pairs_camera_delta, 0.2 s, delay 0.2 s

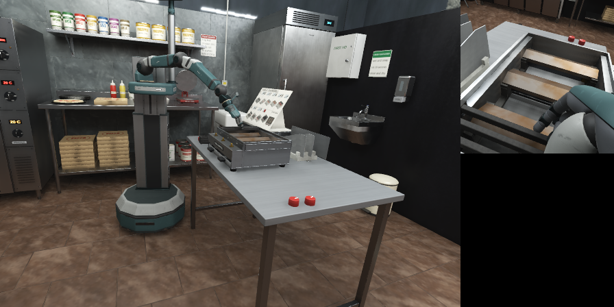R 61 -171 1504, 34 75 56, 29 48 -82, 28, tips 15 17 124, 15 77 125, 6 44 74. Base. Camera 1205, 6 -96 -29

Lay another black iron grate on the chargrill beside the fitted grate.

position x=+3 y=-47 z=-17 rotation rx=+0.0 ry=+0.0 rz=-0.1 grip=+6 thumb thumb_x=+0 thumb_y=-5 thumb_z=+0 index index_x=+0 index_y=+3 index_z=+1 middle middle_x=+0 middle_y=+0 middle_z=+0 | base forward=+0 left=+0 turn_left=+0.0
